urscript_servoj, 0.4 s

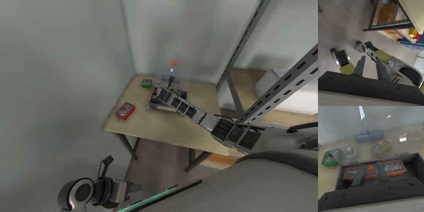R joints 29 19 -38 80 -16 -67 -112, 601 -243 854, 72 -36 -60, -46 -89 -1, 32. L joints -34 4 -12 132 31 -95 172, 163 60 816, -9 -56 -82, -37 -75 55, 32. Torso joints 472. Base. Head -18 50. Camera 113 -24 1340, 61 -20 -77, -31 -95 0
servoj([0.4996, 0.3364, -0.6711, 1.3927, -0.2838, -1.1652, -1.9548]) # right
rq_move(181) # right
servoj([-0.5949, 0.0643, -0.2169, 2.3020, 0.5381, -1.6533, 3.0059]) # left
rq_move(180) # left
set_torso([0.472])
set_base([0.000, 0.000, 0.0000])
set_head([-0.3141, 0.8776])

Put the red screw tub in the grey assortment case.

servoj([0.5232, 0.3566, -0.6565, 1.4822, -0.2378, -1.2503, -2.0089]) # right
set_base([0.000, 0.000, -0.0003])
